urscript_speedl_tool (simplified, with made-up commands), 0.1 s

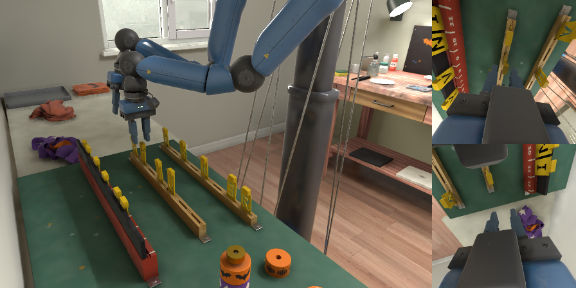R -314 340 987, -17 98 -12, -81 -21 -54, 29. L -231 392 879, 0 100 0, 83 0 56, 29. Base. Camera 515, 0 42 91, 100 -1 0

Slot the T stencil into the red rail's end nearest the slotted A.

right: speedl(in_tool([0.000, 0.000, 0.000, 0.00, 0.00, 0.00]), a=5)
right: rq_move(177)
left: speedl(in_tool([0.002, -0.006, 0.051, 0.00, 0.00, 0.00]), a=5)
left: rq_move(177)
set_base([0.000, 0.000, 0.00])
